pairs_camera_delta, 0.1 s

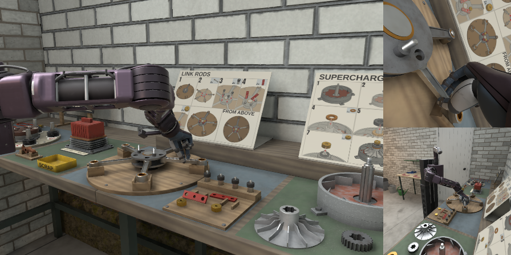R -24 104 1069, 34 93 11, 29 -22 93, 10, tips 13 27 104, 20 50 106, 5 50 105, -8 36 47, -18 35 43. Base. Camera 384, -1 -98 -22

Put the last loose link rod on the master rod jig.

position x=-7 y=+0 z=+2 rotation rx=+0.1 ry=-0.2 rz=+0.3 grip=-10 thumb thumb_x=+1 thumb_y=+17 thumb_z=-6 index index_x=-2 index_y=-10 index_z=-4 middle middle_x=+0 middle_y=-8 middle_z=-4 ring ring_x=+0 ring_y=+0 ring_z=+0 little little_x=+0 little_y=+0 little_z=+0 | base forward=+0 left=+0 turn_left=+0.0
